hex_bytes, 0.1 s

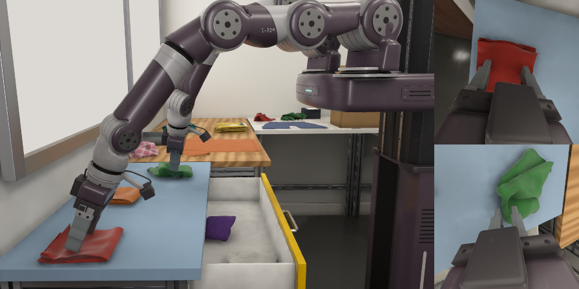R -140 284 1140, -15 91 38, 6 -38 92, 22. L -271 311 671, -41 91 1, 0 -1 100, 66. Base. Camera 1136, 0 19 98, 100 1 0

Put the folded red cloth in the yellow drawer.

83F7B97D085C8437EC5628008008008008008004B8800800800
